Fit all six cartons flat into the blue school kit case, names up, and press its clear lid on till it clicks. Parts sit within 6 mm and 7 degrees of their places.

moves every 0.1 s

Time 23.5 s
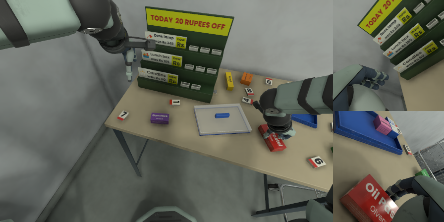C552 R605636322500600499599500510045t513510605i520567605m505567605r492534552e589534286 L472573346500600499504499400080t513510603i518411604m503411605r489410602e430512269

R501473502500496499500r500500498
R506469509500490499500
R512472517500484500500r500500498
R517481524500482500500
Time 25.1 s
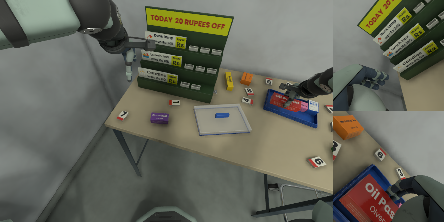C552 R630627361500600499552501586045t513510605i520567605m505567605r492536548e601541280 L471573346499600499504499400080t513510603i518411604m503411605r489410602e429512268

R501501502
hold
hold
hold
hold
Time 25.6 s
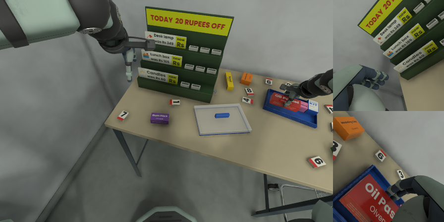C552 R631627361501600500551500586045t513510605i520567605m505567605r492536548e601542280 L471573346500600499504499400080t513510603i518411604m503411605r489410602e429512269

R500507499499500501500
R501514499499500503500
R500516499
R499513499
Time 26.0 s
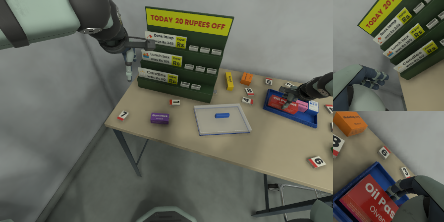C552 R631632361498600499551502586045t513510605i520567605m505567605r492536548e602545282 L471573346500600499504499400080t513510603i518411604m503411605r489410602e429512268

R497509498
R496505498
R496504498
R498503498
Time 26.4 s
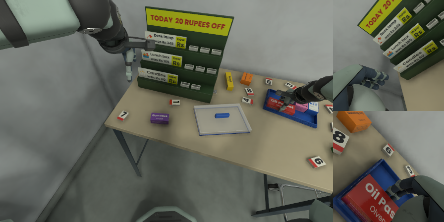C552 R630636361498600499551502586045t513510605i520567605m505567605r492536548e602547283 L471573346500600499504499400080t513510603i518411604m503411605r489410602e429512268

R499501499
hold
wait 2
R499499499t500504500i500498500m500498500
Rt500499500i500499500m500499500
